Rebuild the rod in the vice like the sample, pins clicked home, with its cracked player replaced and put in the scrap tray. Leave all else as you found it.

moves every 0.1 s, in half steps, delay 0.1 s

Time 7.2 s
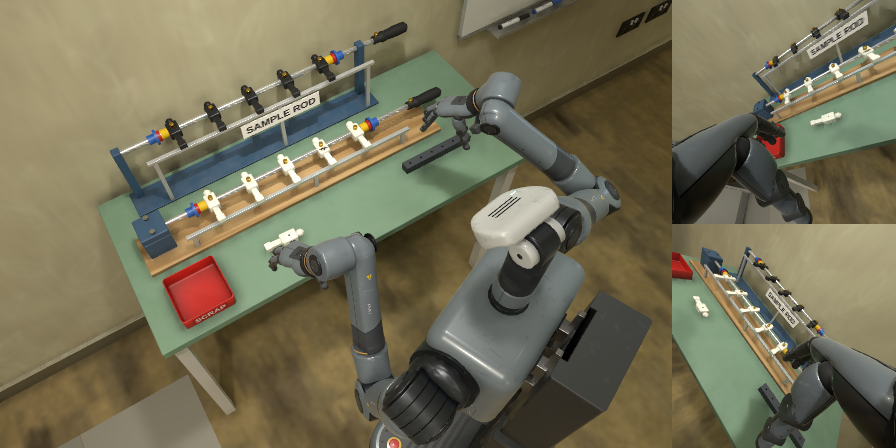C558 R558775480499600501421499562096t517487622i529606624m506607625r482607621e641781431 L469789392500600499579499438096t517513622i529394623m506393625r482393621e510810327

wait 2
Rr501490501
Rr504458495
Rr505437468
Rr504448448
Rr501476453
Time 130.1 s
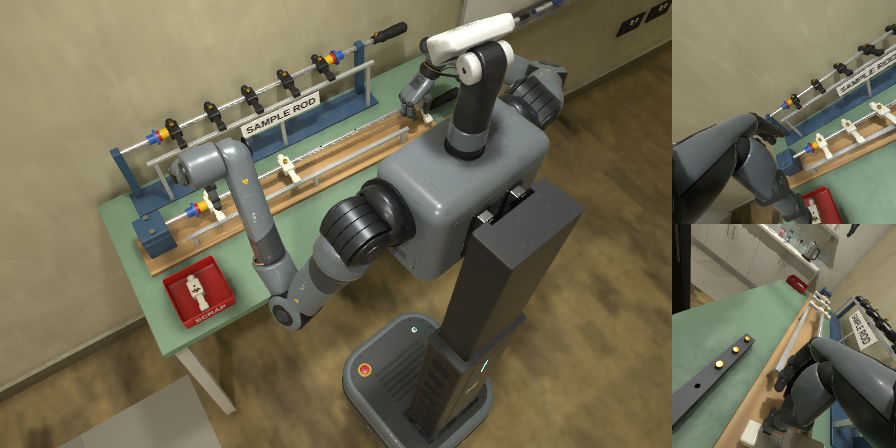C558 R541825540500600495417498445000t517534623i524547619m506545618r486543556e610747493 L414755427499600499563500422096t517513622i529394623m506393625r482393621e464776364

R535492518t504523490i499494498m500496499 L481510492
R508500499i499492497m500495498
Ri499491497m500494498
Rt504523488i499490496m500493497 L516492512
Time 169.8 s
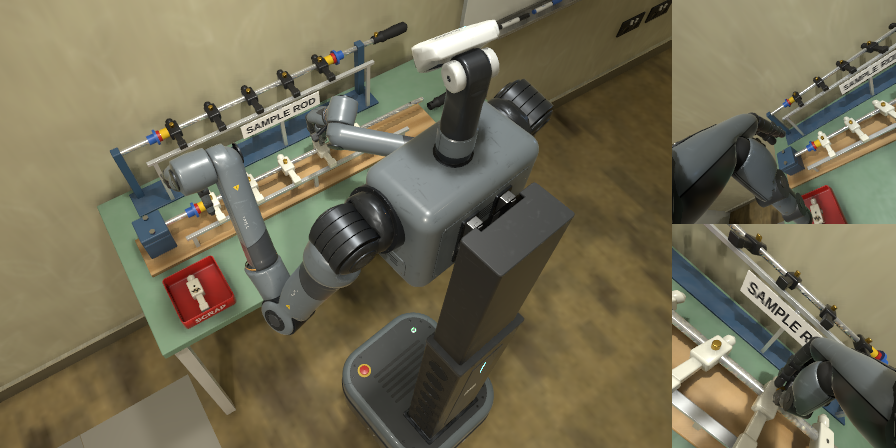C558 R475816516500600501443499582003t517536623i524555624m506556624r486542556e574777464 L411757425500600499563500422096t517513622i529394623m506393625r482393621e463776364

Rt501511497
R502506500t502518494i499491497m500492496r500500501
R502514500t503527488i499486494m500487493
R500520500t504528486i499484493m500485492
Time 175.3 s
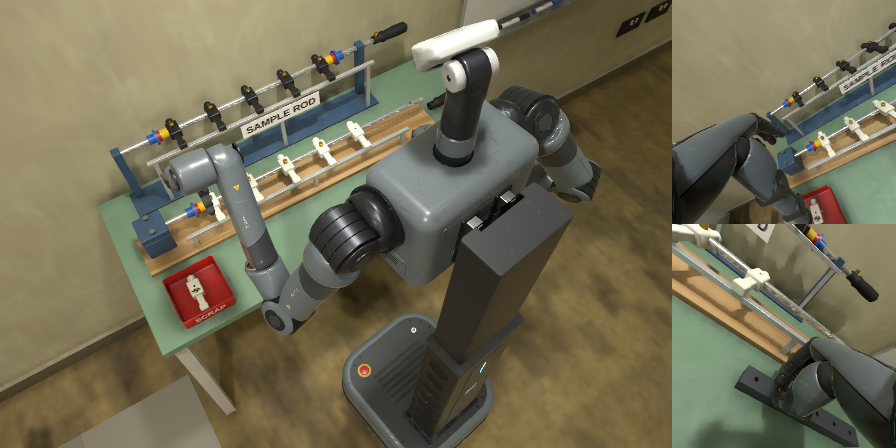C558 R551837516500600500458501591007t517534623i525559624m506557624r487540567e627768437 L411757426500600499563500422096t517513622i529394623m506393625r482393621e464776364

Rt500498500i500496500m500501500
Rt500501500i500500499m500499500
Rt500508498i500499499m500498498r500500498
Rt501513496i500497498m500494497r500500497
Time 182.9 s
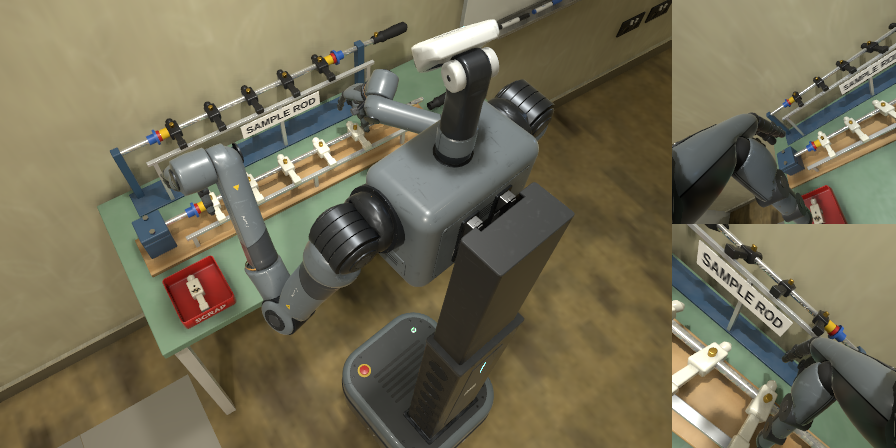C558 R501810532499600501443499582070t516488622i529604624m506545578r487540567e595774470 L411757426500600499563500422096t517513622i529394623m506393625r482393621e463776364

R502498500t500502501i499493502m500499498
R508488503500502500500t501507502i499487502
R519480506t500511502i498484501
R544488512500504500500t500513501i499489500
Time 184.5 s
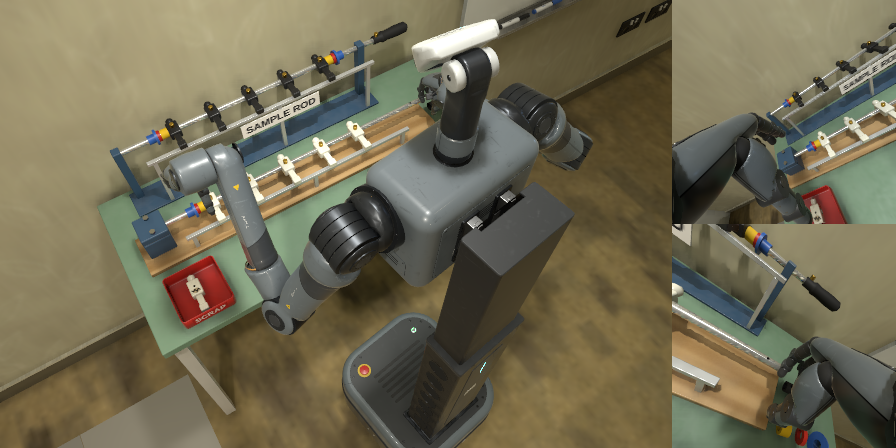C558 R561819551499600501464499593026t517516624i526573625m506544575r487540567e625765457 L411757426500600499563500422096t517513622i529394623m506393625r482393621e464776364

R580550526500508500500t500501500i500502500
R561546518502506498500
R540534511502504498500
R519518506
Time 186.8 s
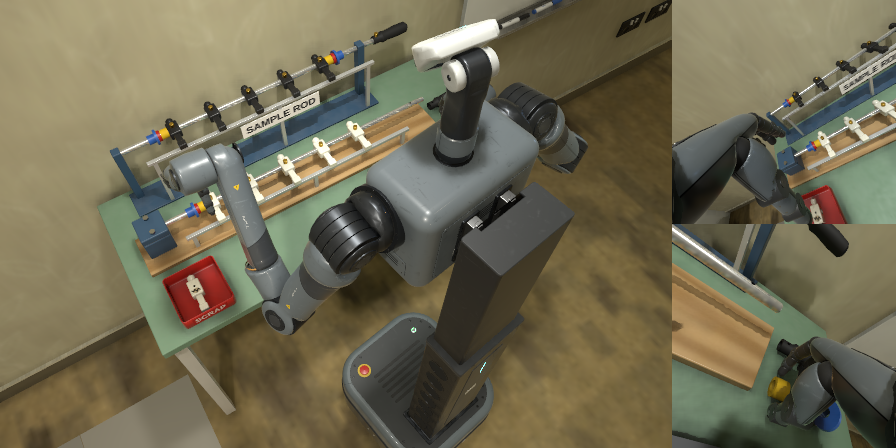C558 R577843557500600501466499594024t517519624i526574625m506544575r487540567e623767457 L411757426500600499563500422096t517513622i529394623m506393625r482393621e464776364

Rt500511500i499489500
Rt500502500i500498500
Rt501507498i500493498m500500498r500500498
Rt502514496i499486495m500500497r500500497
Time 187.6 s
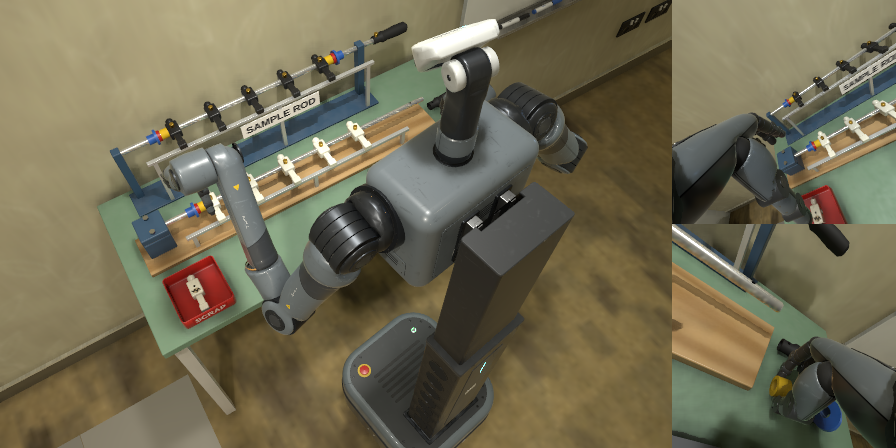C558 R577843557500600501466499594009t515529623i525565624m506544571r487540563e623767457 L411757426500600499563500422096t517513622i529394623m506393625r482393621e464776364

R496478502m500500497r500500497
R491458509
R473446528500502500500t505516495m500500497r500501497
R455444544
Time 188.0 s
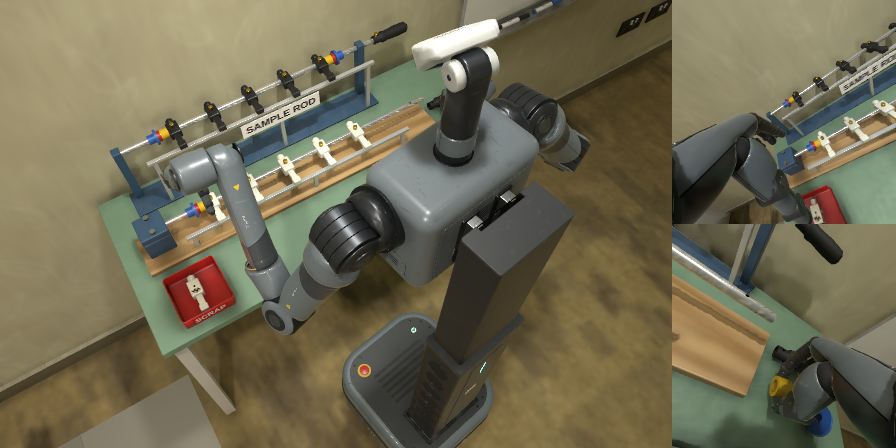C558 R576837558500600501467499594009t515529623i525564624m506544568r487540560e624766457 L411757426500600499563500422096t517513622i529394623m506393625r482393621e464776364

R444446548500504500500m500500497
R443454540m500500497r500501499
R448470519
R458484499
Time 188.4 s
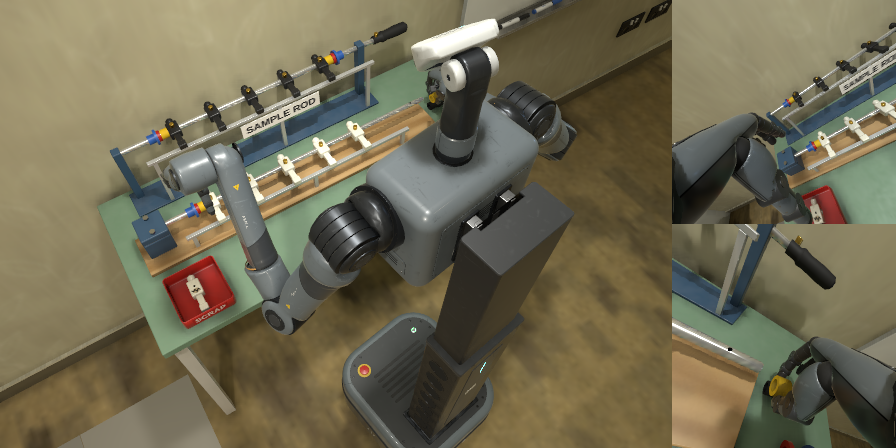C558 R564827568500600501469498595009t516529623i525565624m506544564r487542557e619766466 L411757426500600499563500422096t517513622i529394623m506393625r482393621e464776364

R475494493
hold
hold
hold
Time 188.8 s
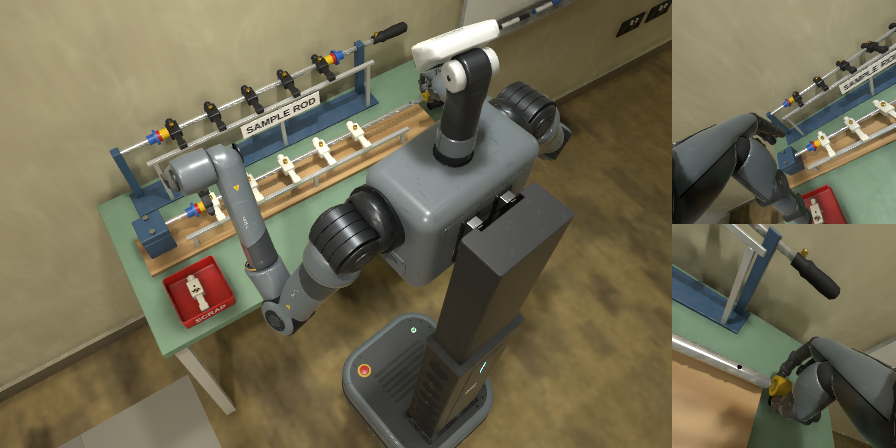C558 R560826567500600502469498595009t516529623i525565624m506544563r487542557e616767467 L411757425500600499563500422096t517513622i529394623m506393625r482393621e464776364

hold
hold
hold
R500500498500502500500
R495502495498506502500
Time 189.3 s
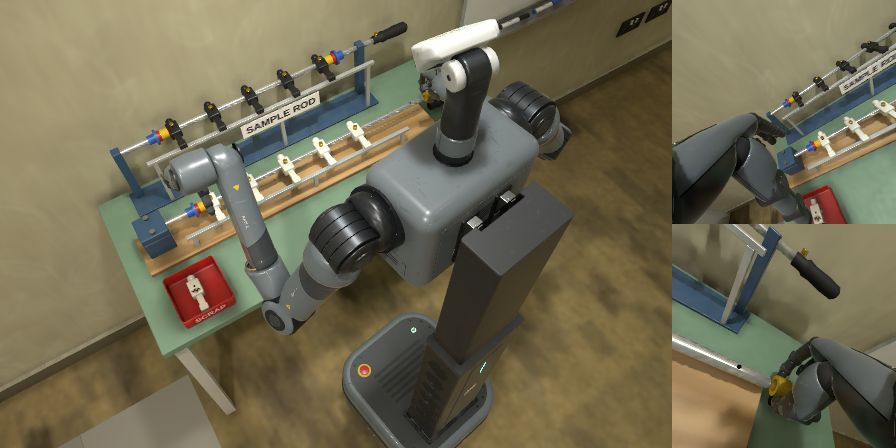C558 R560826567500600502469498595009t516529623i525565624m506544563r487542557e616767467 L411757426500600499563500422096t517513622i529394623m506393625r482393621e464776364

R493504493498508502500
R491502493
R489500493
R489498493
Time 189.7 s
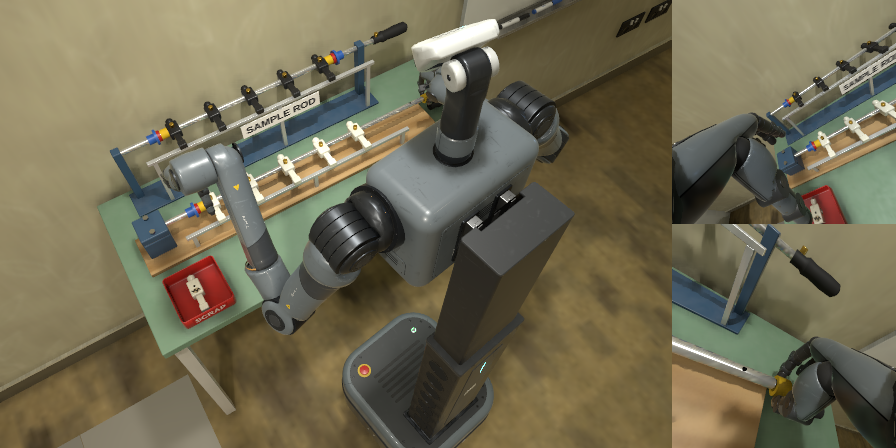C558 R558826565499600501473499596009t516529623i525565624m506544563r487542557e615768466 L411757426500600499563500422096t517513622i529394623m506393625r482393621e464776364

R489500495
R491500495
R491500495
hold
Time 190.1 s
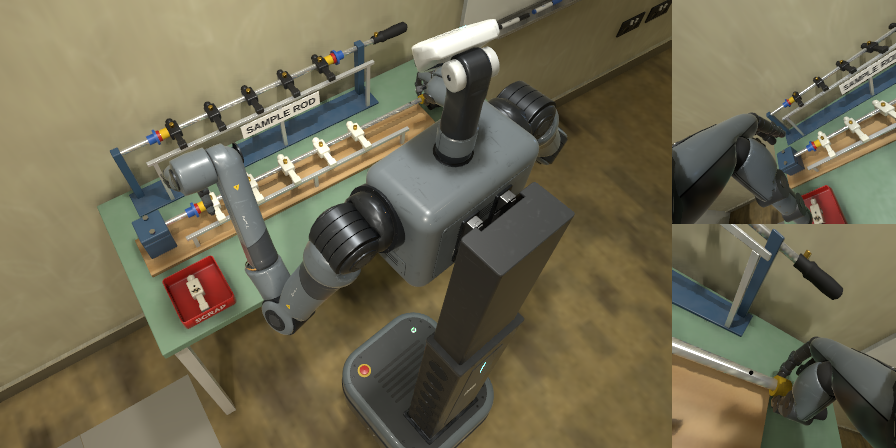C558 R556826564498600501473499596009t516529623i525565624m506544563r487542557e614769466 L411757426500600499563500422096t517513622i529394623m506393625r482393621e464776364

hold
hold
R480500486
R458500475e489508495
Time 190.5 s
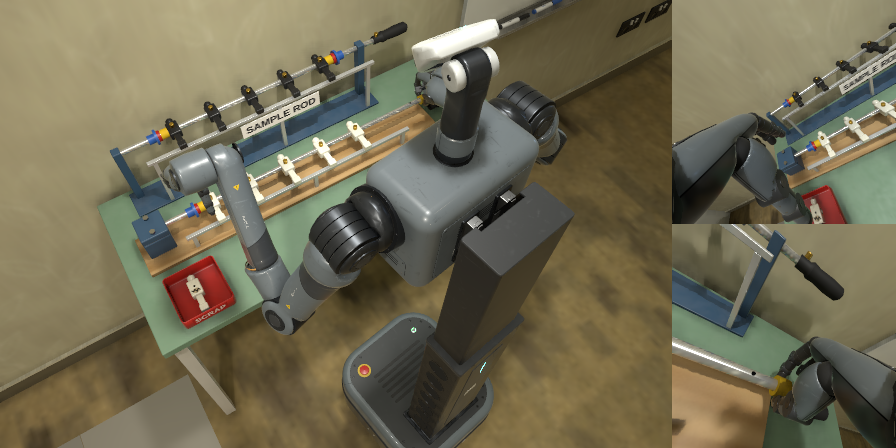C558 R555826564499600501473499596009t516529623i525565624m506544563r487542557e613769465 L411757426500600499563500422096t517513622i529394623m506393625r482393621e464776364

R441500465
R433500462
R439500466
R454500472t504512497i499487496m500501500r500501499
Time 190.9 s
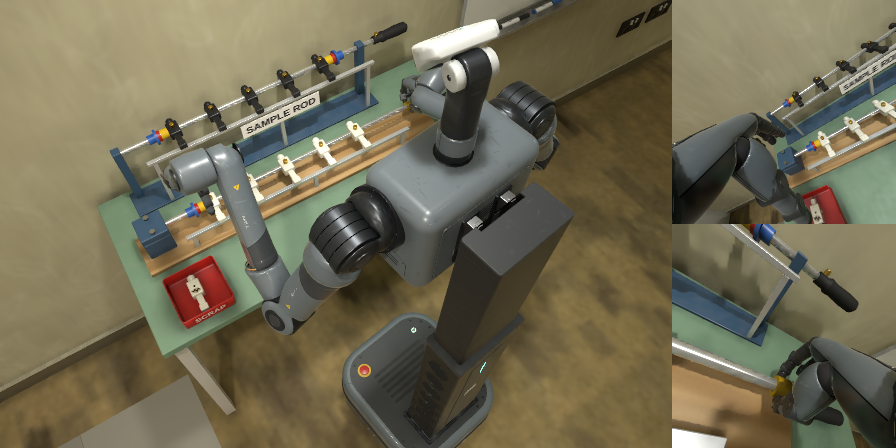C558 R543826556499600501472499596009t516529623i525564624m506544563r487542557e609772464 L411757426500600499563500422096t517513622i529394623m506393625r482393621e464776364

R476500485t501504499i499496499m500501500r500501500
R491500495t500499500i500501500m500499500r500499500
R500500500i500501500m500499500r500499501
Rt500499500i500502500
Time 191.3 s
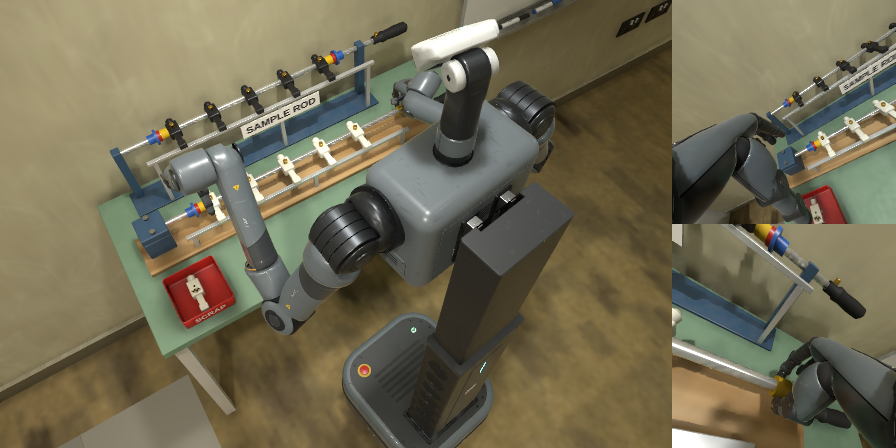C558 R538826554499600501473499596012t516527623i525566625m506544563r487542557e606774463 L411757426500600499563500422096t517513622i529394623m506393625r482393621e464776364

Rt500498500i500502500
Rt500495500i500504500m500500502r500500501
Rt500495500i500504500m500500506r500499505
Rt501496500m500499507r500498506
Rm500499507r500499506
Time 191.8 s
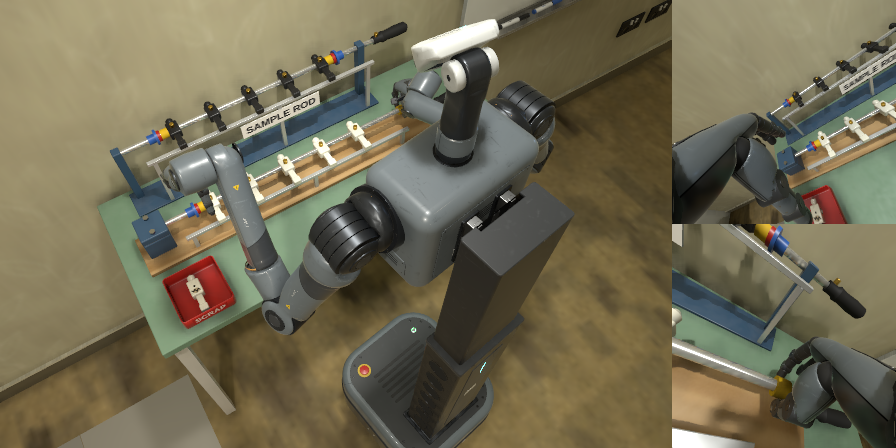C558 R538826554499600501473499596018t516523623i526570625m506544566r487541559e606774463 L411757426500600499563500422096t517513622i529394623m506393625r482393621e464776364

R500496500i500501500m500500506r500500504
R500480500m500501504r500500503
R506462501t500496500i500503500
R521460503t500495501i500504500
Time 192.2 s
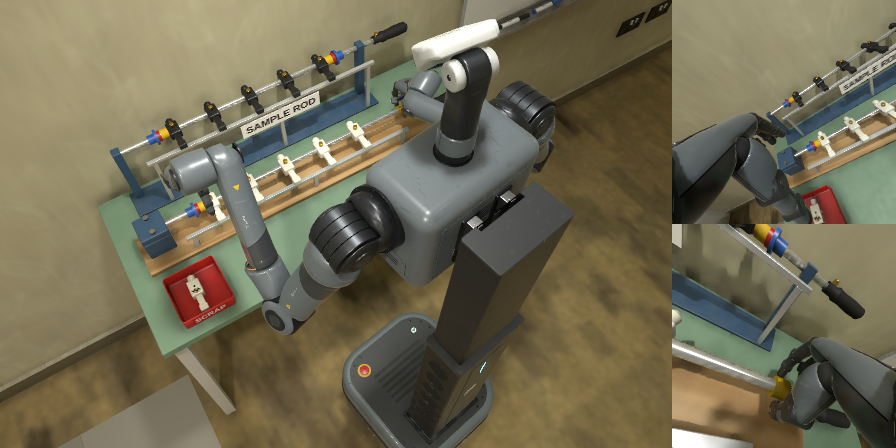C558 R538825554499600501473499596020t517521623i526572625m506543574r487540565e607773463 L411757426500600499563500422096t517513622i529394623m506393625r482393621e464776364

R541468505
R566484510498498500500
R585500515
R595510518500498500500
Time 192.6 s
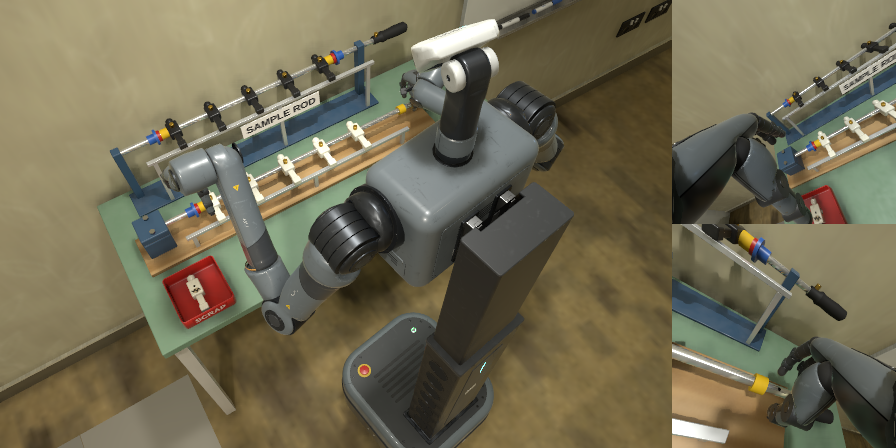C558 R547818555499600500472499596027t517516624i526576625m506544574r487540566e613771462 L411757425500600499563500422096t517513622i529394623m506393625r482393621e464776364

R597516516
R595524516
R593530516500498498500e541474491
R589532515e538474495
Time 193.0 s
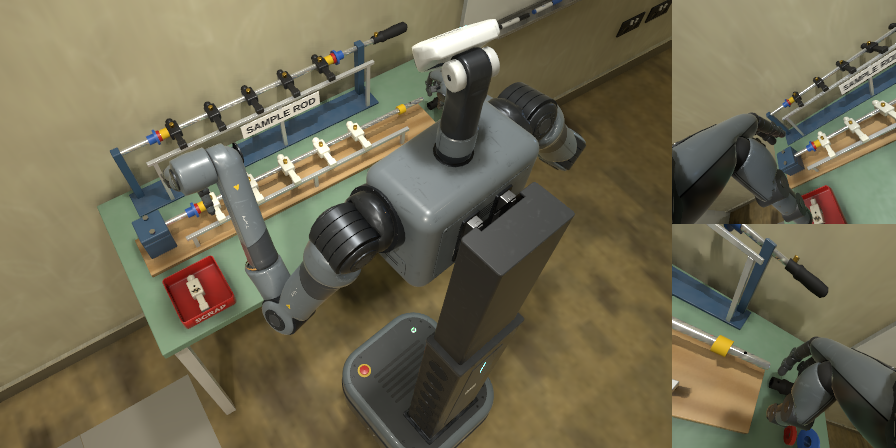C558 R567821558499600500471499596027t517516624i526576625m506544574r487540566e623766459 L411757426500600499563500422096t517513622i529394623m506393625r482393621e464776364

R584532513
R566526510502500500500
R543518507502498500500
R523510503
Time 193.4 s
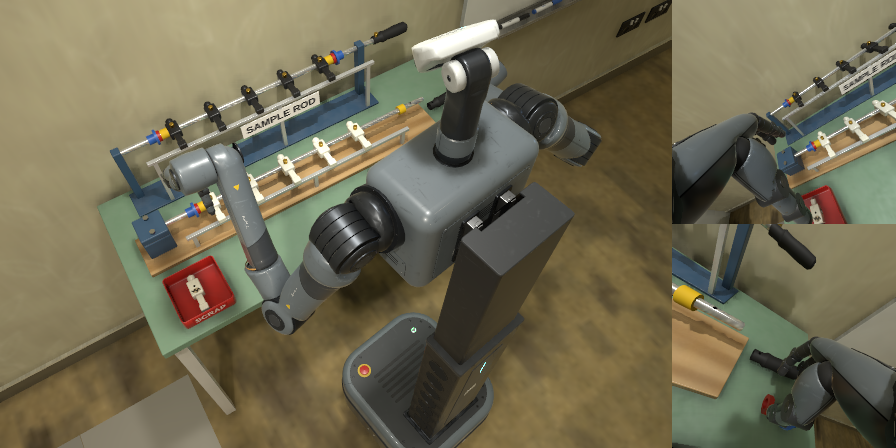C558 R584828561499600501470499595027t517516624i526576625m506544574r487540566e630762458 L411757426500600499563500422096t517513622i529394623m506393625r482393621e463776364

hold
hold
hold
hold
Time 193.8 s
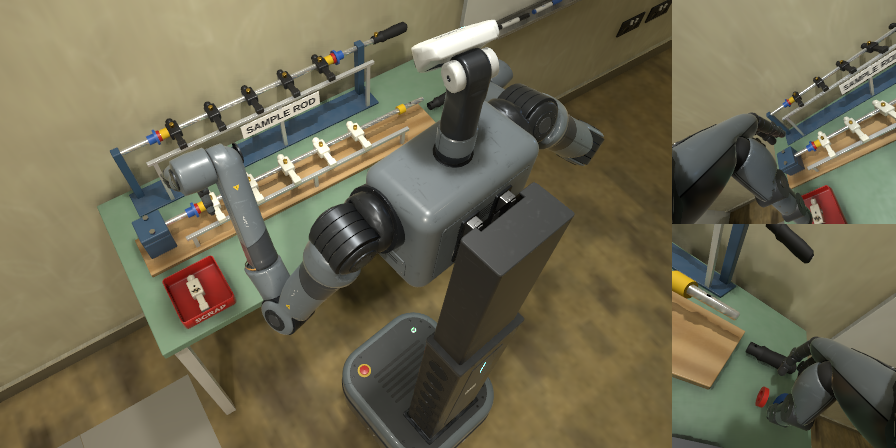C558 R587829562500600501469499595027t517516624i526576625m506544574r487540566e630761458 L411757426500600499563500422096t517513622i529394623m506393625r482393621e463776364

hold
hold
hold
hold
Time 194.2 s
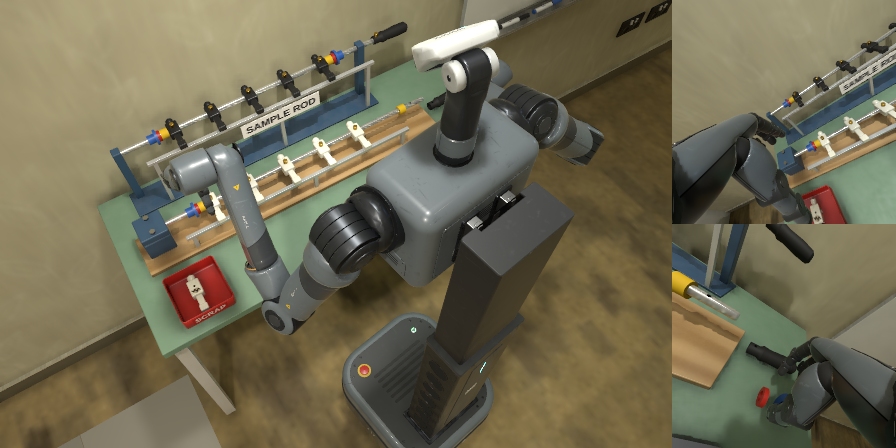C558 R587829562500600501469499595027t517516624i526576625m506544574r487540566e630761458 L411757426500600499563500422096t517513622i529394623m506393625r482393621e463776364

R498516500
R498534502
R498546502500498500500
R498546500
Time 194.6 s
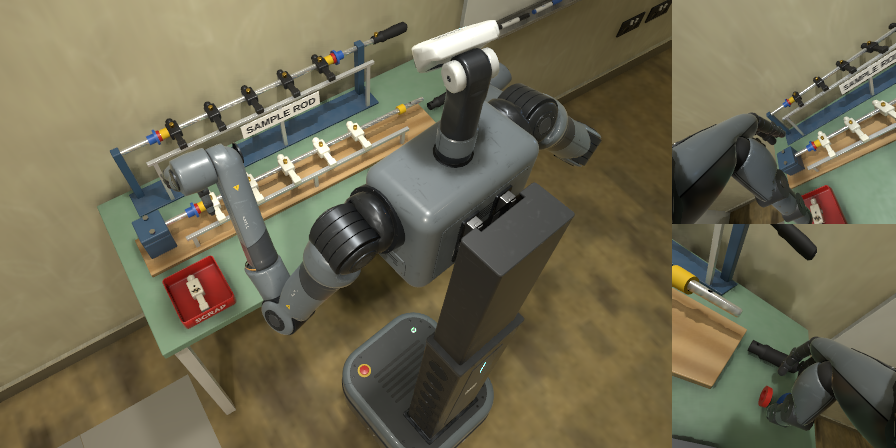C558 R587833562499600501469499595027t517516624i526576625m506544574r487540566e629762458 L411757425500600499563500422096t517513622i529394623m506393625r482393621e463776364

R498540500
R500532498
R500516500
hold
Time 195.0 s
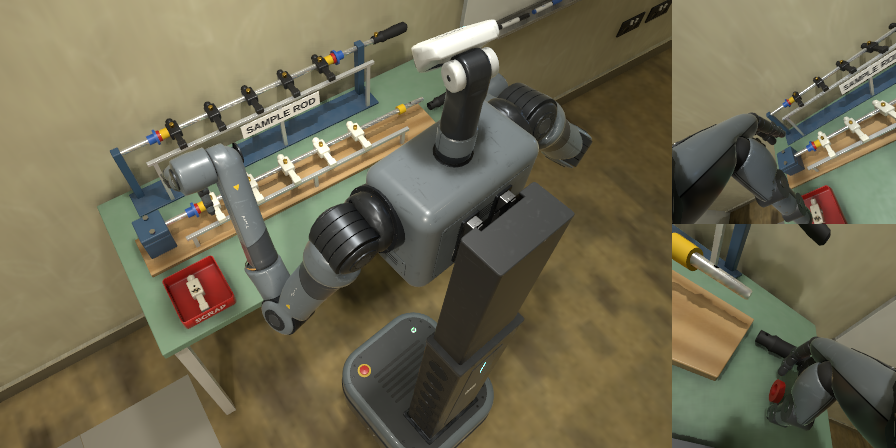C558 R586842562499600501468499595027t517516624i526576625m506544574r487540566e625765459 L411757426500600499563500422096t517513622i529394623m506393625r482393621e463776364

hold
hold
R500502500t500504500i500498500
R500504500t500510500i499493500
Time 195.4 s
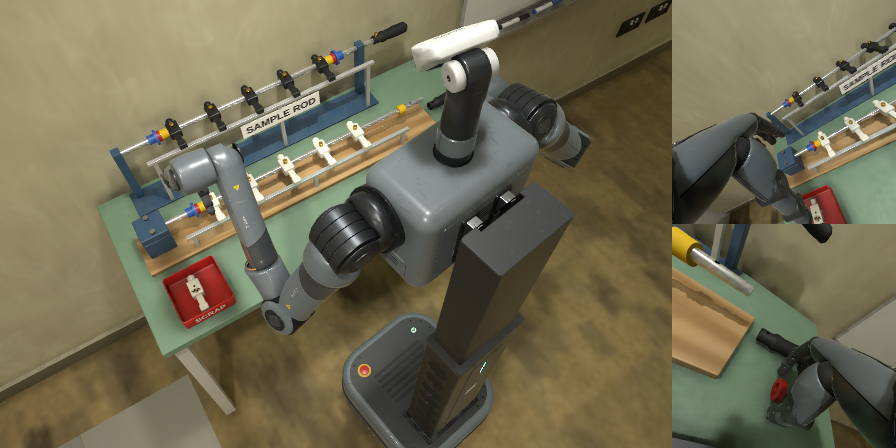C558 R587842562499600501468499595027t517516624i526576625m506544574r487540566e625765459 L411757426500600499563500422096t517513622i529394623m506393625r482393621e463776364

Rt500514500i499488500
Ri499488500
Rt501503499i500498499
Rt501506498i499494498m500500498r500500498
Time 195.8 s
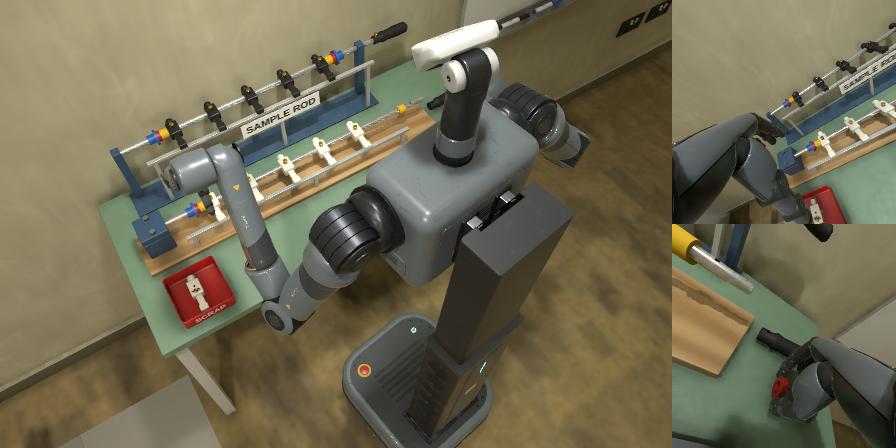C558 R586843562499600501468499595014t516526624i525568626m506544574r487540566e624765459 L411757426500600499563500422096t517513622i529394623m506393625r482393621e463776364

Rt502512496i499490496m500500497r500500497
Ri499489497m500500497
Rt502513497i499487497m500500497r500500497
Rm500500497r500500497
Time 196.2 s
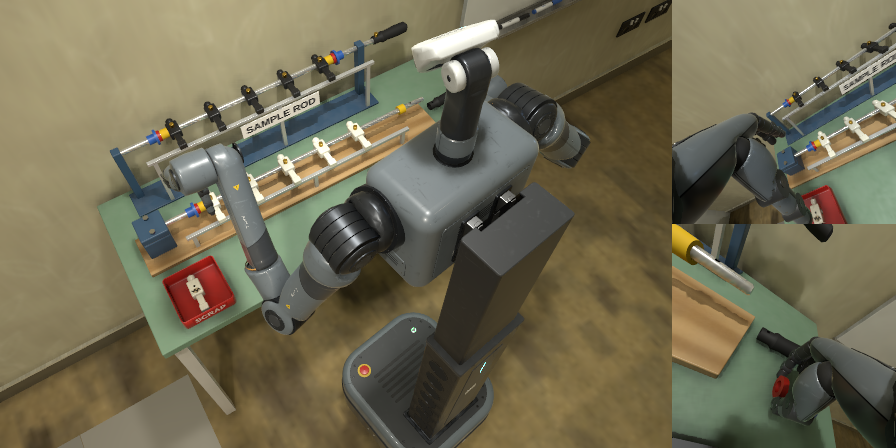C558 R587843562499600501468499595013t516527623i525568624m506544572r487540564e624765459 L411757426500600499563500422096t517513622i529394623m506393625r482393621e463776364

Rm500500497
R500492500m500500497r500500497
R500472500
R496452501m500500497r500501497
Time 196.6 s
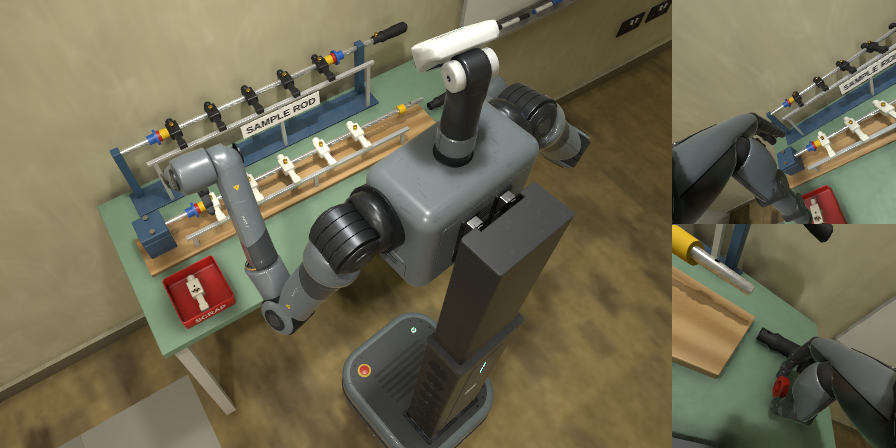C558 R586842562499600501468499595012t516527623i525568625m506544568r487540560e625765459 L411757426500600499563500422096t517513622i529394623m506393625r482393621e463776364

R480442505
R457444512
R432460519m500501498r500501499
R412474523
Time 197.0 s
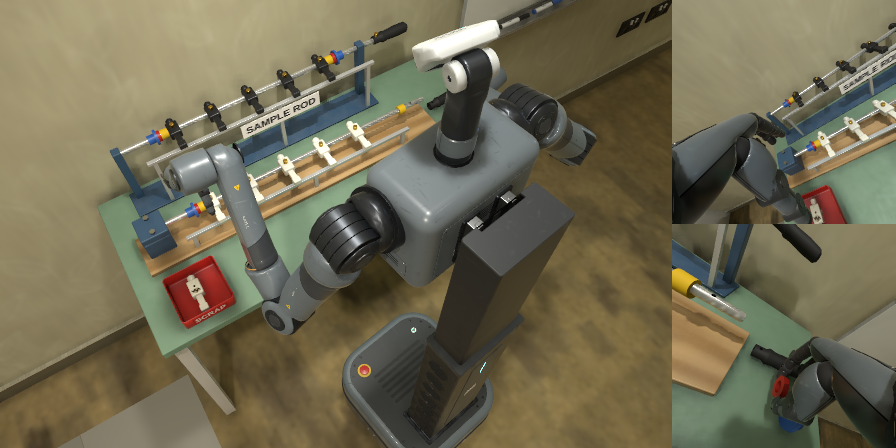C558 R582831563499600501468499595012t516527623i525568625m506544565r487541558e627763460 L411757425500600499563500422096t517513622i529394623m506393625r482393621e463776364

R404480520500502500500
R415482513
R437490496
R460496489
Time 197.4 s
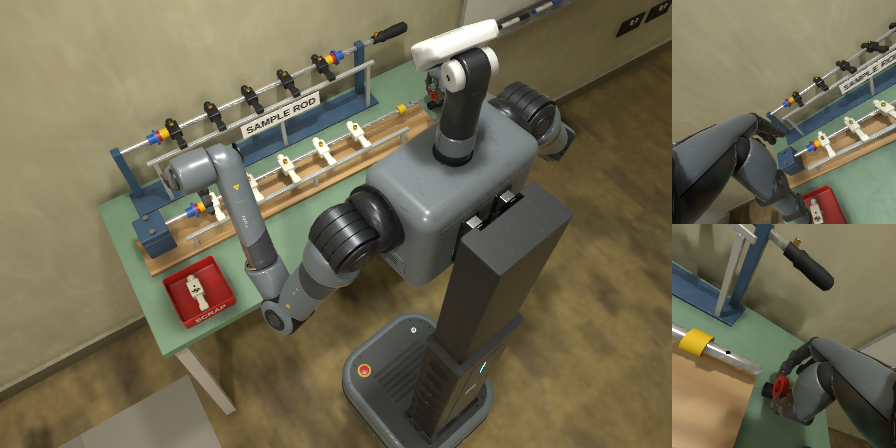C558 R563826567500600501469499595013t516527623i525568625m506545564r487542557e617767466 L411757426500600499563500422096t517513622i529394623m506393625r482393621e463776364

R483500492
R496498499
hold
hold
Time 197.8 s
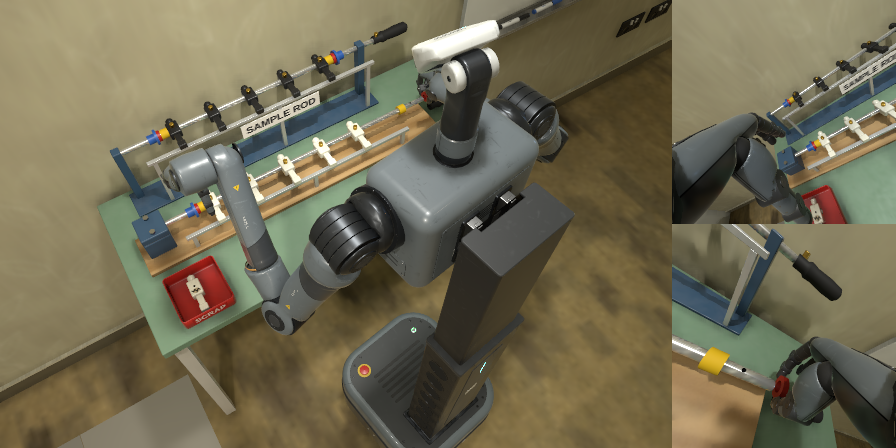C558 R558826566500600501469499595013t516527623i525568625m506545564r487542557e614768466 L411757425500600499563500422096t517513622i529394623m506393625r482393621e463776364

hold
hold
hold
hold
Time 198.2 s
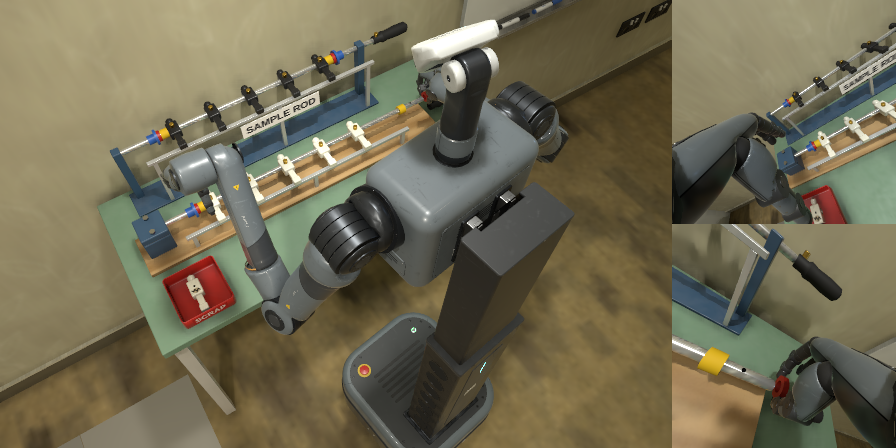C558 R558826566499600501469499595013t516527623i525568625m506545564r487542557e614768466 L411757426500600499563500422096t517513622i529394623m506393625r482393621e463776364

R498500498
R493502495500502498500
R491502491
R491500491502502498500
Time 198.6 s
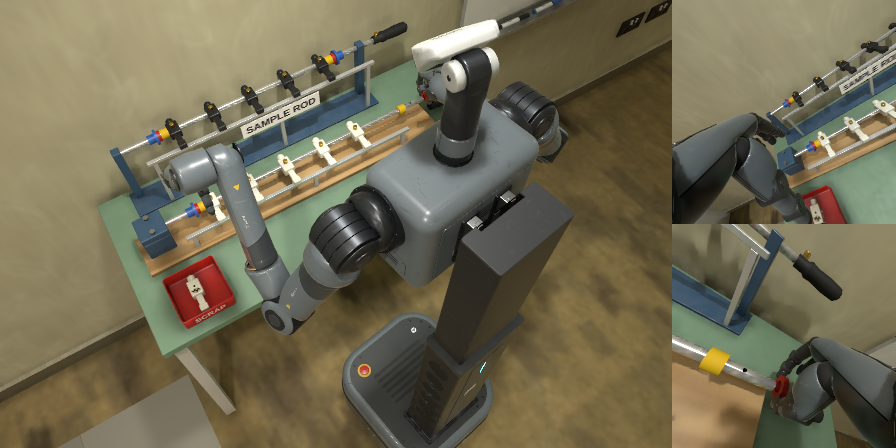C558 R558826565500600501470499595013t516527623i525568625m506545564r487542557e614769466 L411757426500600499563500422096t517513622i529394623m506393625r482393621e463776364

R493500491
R491500493t504512497i499487496r500501499
R491500493
R489500493
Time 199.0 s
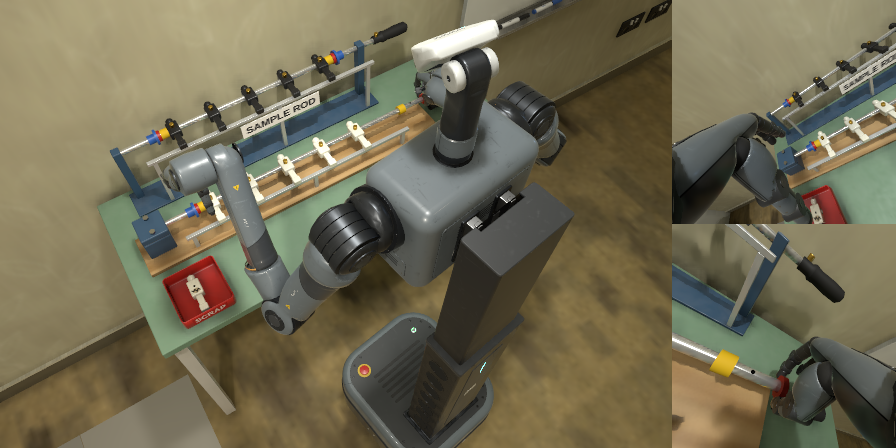C558 R556826564501600502471499596013t516527623i525568625m506545564r487542557e613770465 L411757426500600499563500422096t517513622i529394623m506393625r482393621e463776364

R491502495
hold
hold
hold
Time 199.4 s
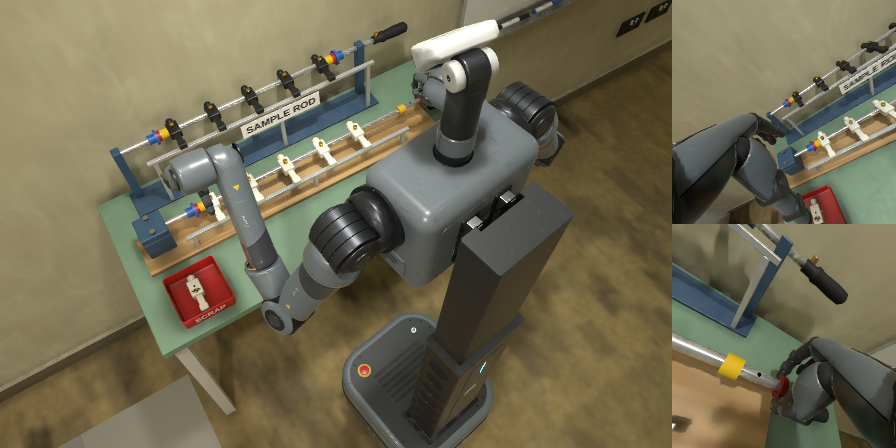C558 R554826563501600502471499596013t517527623i525567625m506545564r486543556e612770465 L411757426500600499563500422096t517513622i529394623m506393625r482393621e463776364

R485500490
R469498482
R463498479
R469500482t501509498i499491497
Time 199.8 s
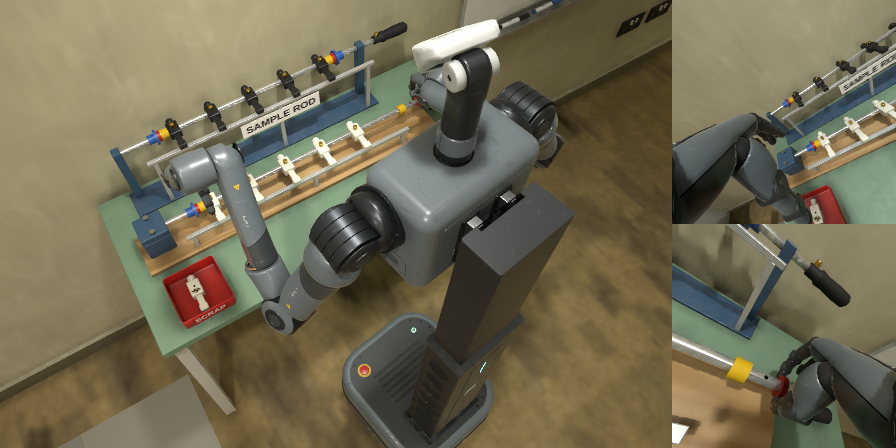C558 R551826561501600502471499596013t517527623i525567625m506545564r486543556e611771464 L411757426500600499563500422096t517513622i529394623m506393625r482393621e463776364

R480500488t501503499i500497499
Rt500499500i500501500
Ri500501500
Rt500499500i500502500
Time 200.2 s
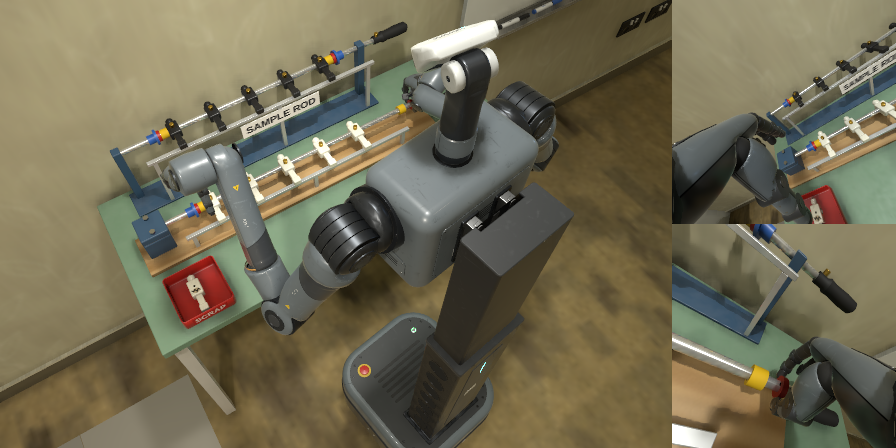C558 R546826558501600502471499596015t517525623i525568624m506545564r486543556e609772463 L411757426500600499563500422096t517513622i529394623m506393625r482393621e463776364

Rt500498500i500502500
Rt500496500i500504500
Ri500503500
Rt500497500i500501500m500499504r500498504
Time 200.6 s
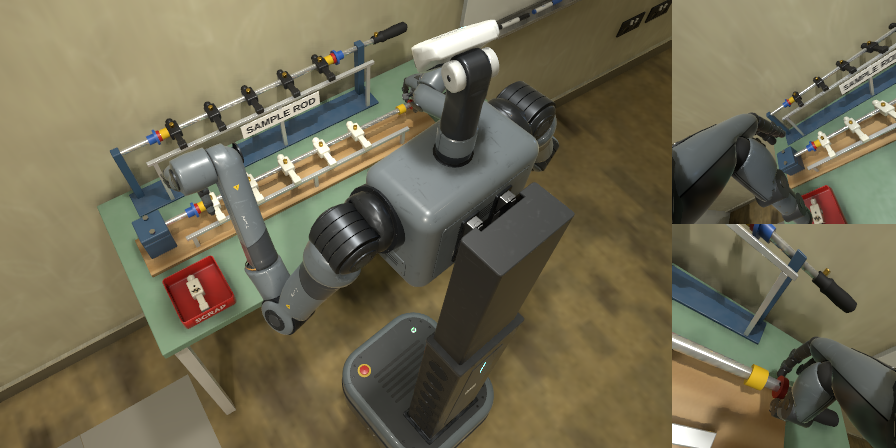C558 R547826558501600502471499596019t517523623i526571625m506545564r486543556e609772463 L411757426500600499563500422096t517513622i529394623m506393625r482393621e463776364

Rt500498500m500500506r500497506
R502496500m500500506r500498507
R502478500m500500506r500499506
R506458501t500497500i500503500m500499505r500500505e519486508
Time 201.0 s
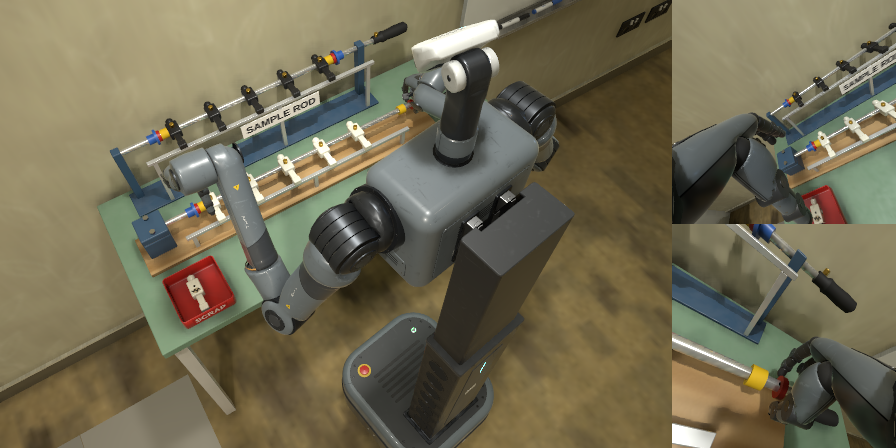C558 R547826558501600502471499596022t517520623i526572625m506544569r487540562e610772463 L411757426500600499563500422096t517513622i529394623m506393625r482393621e463776364

R527460507497498504500e531480506
R554476513493498511500m500500502e540480499
R583496520492500515500e548476494
R602514525490500517500
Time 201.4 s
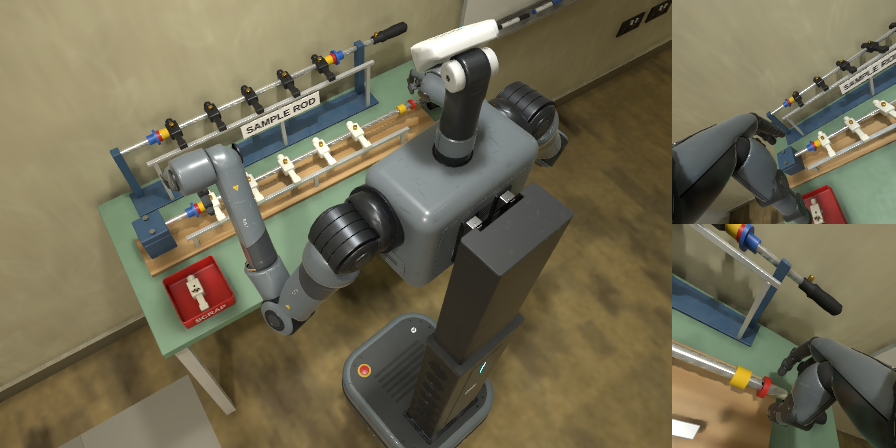C558 R552818560497600500470499595025t517518623i526575625m506544574r487540566e615769464 L411757425500600499563500422096t517513622i529394623m506393625r482393621e464776364

R608524526488500520500
R610528526488500520500
R608528526488500518500
R608528526488500518500
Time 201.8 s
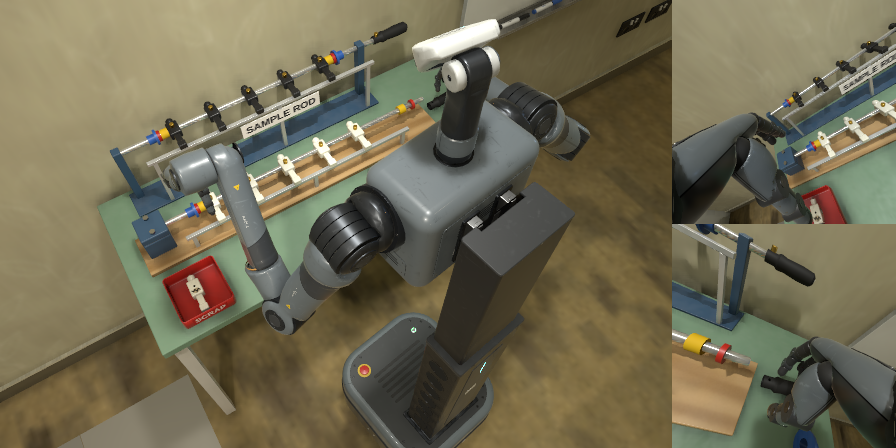C558 R574823565484598492469503595026t517517623i526575625m506544574r487540567e625762464 L411757426500600499563500422096t517513622i529394623m506393625r482393621e464776364

R606528525488500520500
R600526525490500517500
R579520520492500515500
R554514513493500511500
